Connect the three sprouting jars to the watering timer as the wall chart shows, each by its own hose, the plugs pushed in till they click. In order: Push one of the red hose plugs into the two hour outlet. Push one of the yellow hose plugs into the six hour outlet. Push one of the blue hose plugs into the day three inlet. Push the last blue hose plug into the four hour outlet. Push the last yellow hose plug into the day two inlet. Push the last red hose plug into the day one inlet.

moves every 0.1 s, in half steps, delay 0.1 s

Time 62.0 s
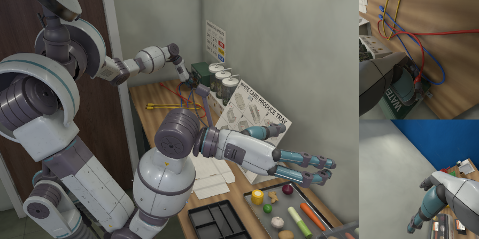C532 R559604381591521535536503407119t521486652i530630654m506630655e459698407 L509723728554564555480447582003t524461632i529428634m509446588e410663633

Lm500500496
Lm500500496
hold
Lm500500496
hold
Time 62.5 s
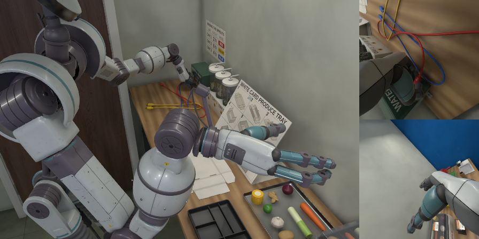C532 R559604381591521535536503407119t521486652i530630654m506630655e459698407 L509724728554564554481447582004t524461633i527428635m509446582e410663633

L504498499
L509498498m500498499
L516498499
L521498500
L525498501503500500500
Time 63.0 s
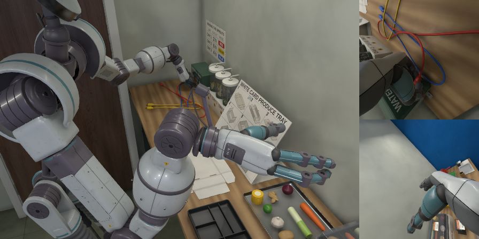C532 R559604381591521535536503407119t521486652i530630654m506630655e459698407 L509724728554564554481447582005t525461633i527428635m509444579e411663633

L531496501
L532496503
L531496504500500500500
L524496500
L523496501
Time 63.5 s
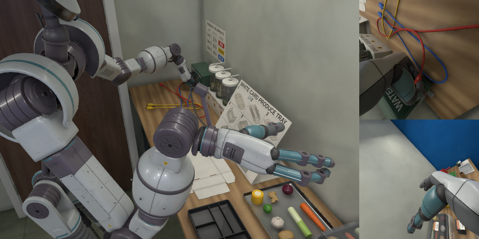C532 R559603381591521536536502407119t521486652i530630654m506630655e459698407 L512724728554564555481446582005t529461632i527428634m509444579e413662633

hold
hold
L517496501
L511498501
L507498502
L503498500
